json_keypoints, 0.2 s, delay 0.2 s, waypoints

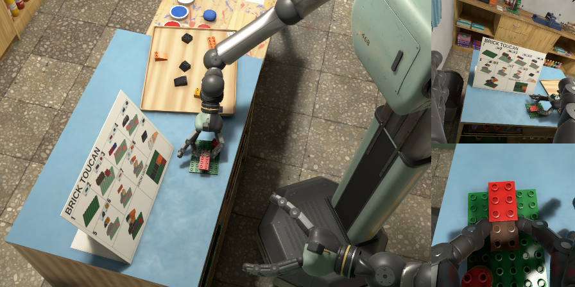R 485 -185 810, 30 60 -75, 91 -40 4, 25, tips 0 -22 145, 23 82 143, 0 21 146, -23 84 143. L 510 287 1266, 70 -67 -25, -61 -74 26, 126, tips 0 76 145, 23 -74 147, 0 -74 147, -23 -74 147. Base. Camera 733 586 2166, -18 -50 -85, -95 32 2
{"right": {"points": [449.1, -256.8, 899.5, 464.0, -176.0, 809.2, 505.2, -194.2, 810.9], "thumb": [0.0, -21.5, 144.7], "index": [23.0, 82.0, 143.5], "middle": [0.0, 21.3, 146.1], "ring": [-23.0, 83.9, 143.2]}, "left": {"points": [425.9, 367.0, 1295.3, 465.4, 232.6, 1284.9, 555.2, 341.4, 1246.7], "thumb": [0.0, 75.8, 144.9], "index": [23.0, -74.1, 146.5], "middle": [0.0, -74.1, 146.5], "ring": [-23.0, -74.1, 146.5]}, "base": [0.0, 0.0, 0.000]}

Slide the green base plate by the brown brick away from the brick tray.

{"right": {"points": [488.1, -196.3, 899.7, 512.6, -119.0, 809.8, 540.7, -132.8, 811.1], "thumb": [0.0, -0.8, 136.2], "index": [23.0, 78.3, 145.1], "middle": [0.0, -9.6, 131.6], "ring": [-23.0, 87.9, 140.3]}, "left": {"points": [426.1, 366.8, 1295.1, 465.6, 232.4, 1284.8, 555.4, 341.2, 1246.7]}, "base": [-0.1, 0.1, 0.000]}
